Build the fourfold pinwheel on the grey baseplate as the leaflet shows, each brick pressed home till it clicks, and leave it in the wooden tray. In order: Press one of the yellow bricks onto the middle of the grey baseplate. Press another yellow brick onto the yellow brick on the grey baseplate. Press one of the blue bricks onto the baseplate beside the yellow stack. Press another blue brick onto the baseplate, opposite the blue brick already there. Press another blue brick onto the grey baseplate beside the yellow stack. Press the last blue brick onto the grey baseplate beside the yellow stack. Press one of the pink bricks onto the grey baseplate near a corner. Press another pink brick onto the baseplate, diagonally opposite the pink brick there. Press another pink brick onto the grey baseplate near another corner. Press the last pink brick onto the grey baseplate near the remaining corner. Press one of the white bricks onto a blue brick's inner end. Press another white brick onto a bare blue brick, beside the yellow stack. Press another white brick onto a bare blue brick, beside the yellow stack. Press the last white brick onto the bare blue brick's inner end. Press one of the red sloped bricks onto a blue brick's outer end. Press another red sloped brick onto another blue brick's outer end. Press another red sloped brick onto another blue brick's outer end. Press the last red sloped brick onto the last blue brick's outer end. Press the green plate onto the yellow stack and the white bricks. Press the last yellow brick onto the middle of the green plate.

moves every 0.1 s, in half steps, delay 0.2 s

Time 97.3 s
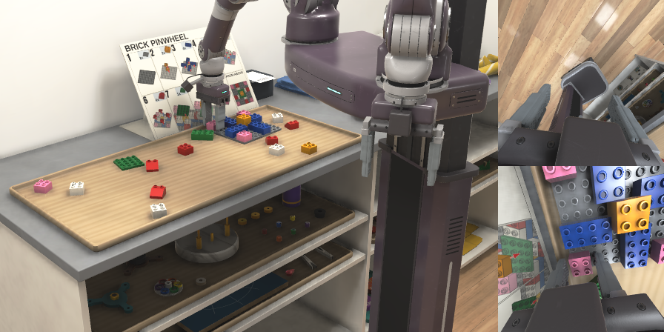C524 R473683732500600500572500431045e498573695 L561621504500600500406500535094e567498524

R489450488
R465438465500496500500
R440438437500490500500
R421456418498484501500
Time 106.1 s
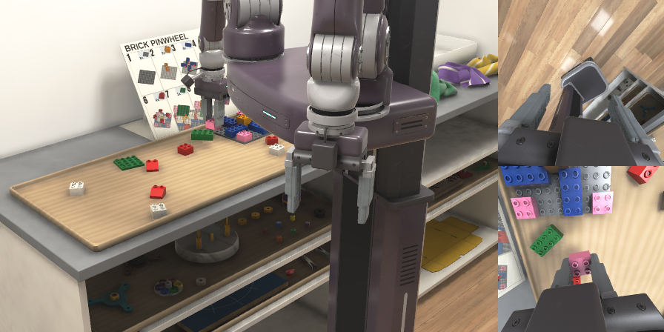C524 R478670704499600500579500439031e487552671 L529621474500600500406500535094e535498494

R607500571501510497500
R607502571501508497500
R603512567502506499500
R589524558504504498500
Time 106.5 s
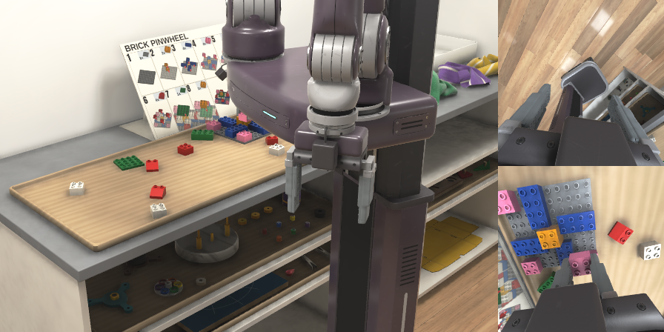C524 R500670719499600499574500433031e502558677 L529621474500600500406500535094e535498494

R560534538
R528536517
R509522504502500499500
hold
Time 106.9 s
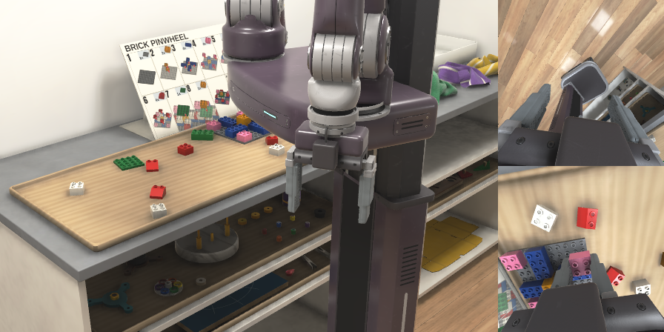C524 R518675732499600499572500431031e513572681 L529621474500600500406500535094e535498494

R499498498
hold
hold
hold
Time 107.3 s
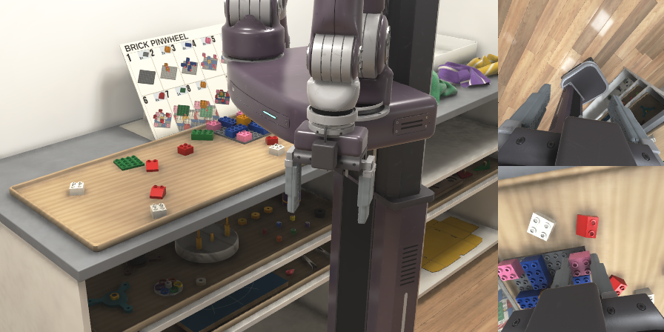C524 R520678732500600500572500430031e513575681 L529621474500600500406500535094e535498494

R496498497
hold
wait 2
R494504501
R490510503
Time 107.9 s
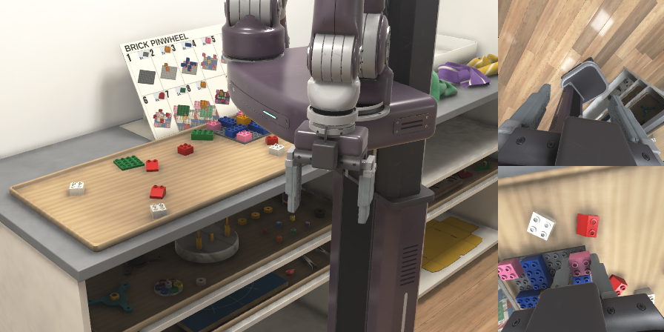C524 R519678732500600500572500430031e513575681 L529621474500600500406500535094e535498494

R494514501
R498514501
R499508498
R499502494
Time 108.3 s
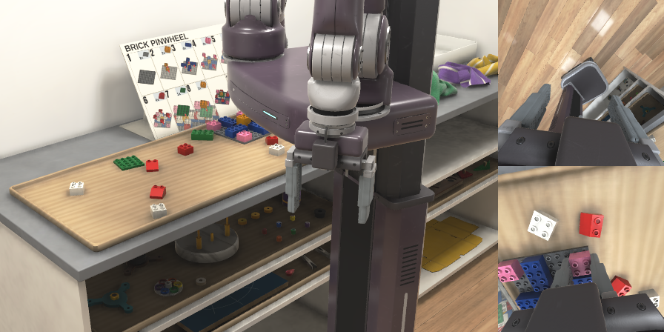C524 R518680733500600500572500431031e512578681 L529621474500600500406500535094e535498494

R500498496
R502498499
R500498500
R498500501
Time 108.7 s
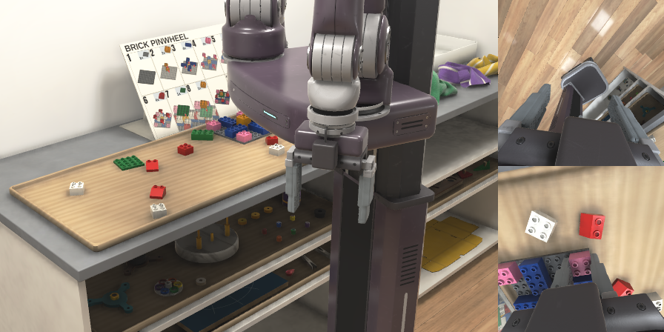C524 R518682733500600500572500430031e512579681 L529621474500600500406500535094e535498494

R497508499
R499516498
R499510498
R499500498
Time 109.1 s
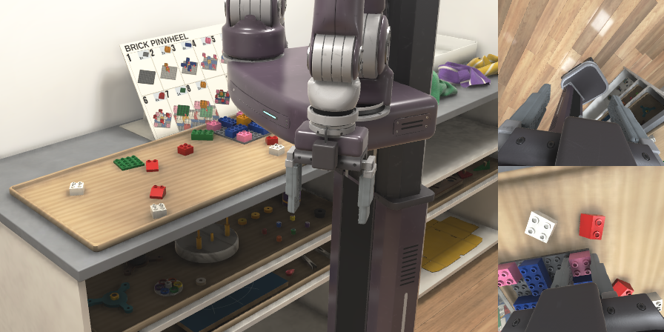C524 R518682733500600500572500430031e512580681 L529621473500600500406500535094e535498494

R499498498
hold
hold
R499498498500500500514
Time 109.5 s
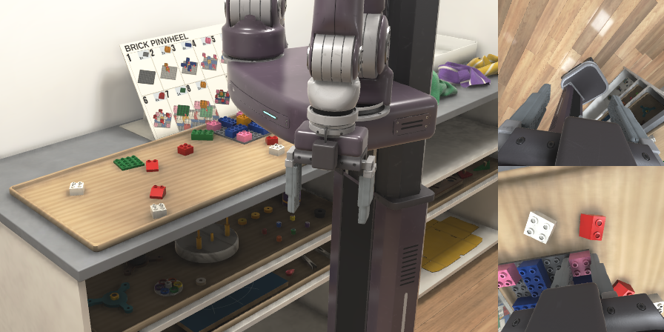C524 R518683733500600500572500430031e513580681 L529621474500600500406500535094e535498494

hold
hold
hold
R498494496
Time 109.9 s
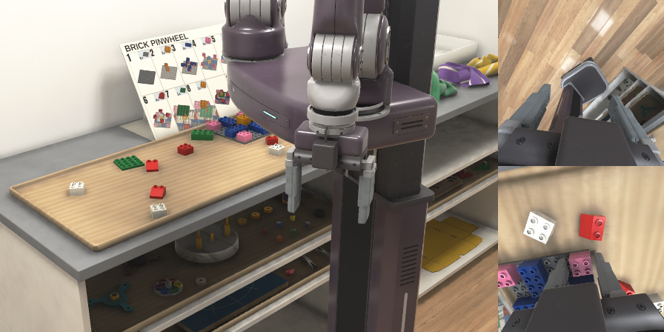C524 R518683733500600500572500430045e512581681 L529621474500600500406500535094e535498494

R495472496
R488450491
R461446467500498500500
R431454440500494500500
R413472425499488498500
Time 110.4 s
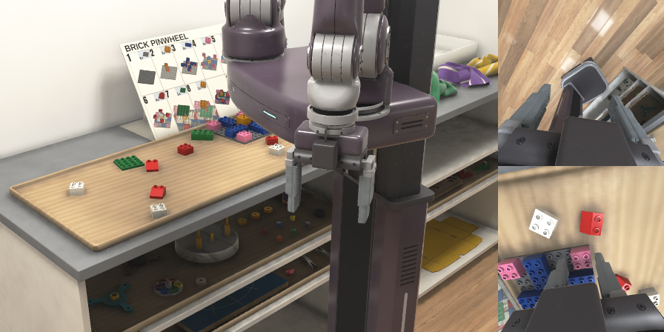C524 R517678733500600500572500430045e512574681 L529621474500600500406500535094e535498494

R405488418499484498500
R402496417498480501500
R402498417498478501500
R404500416498476501500
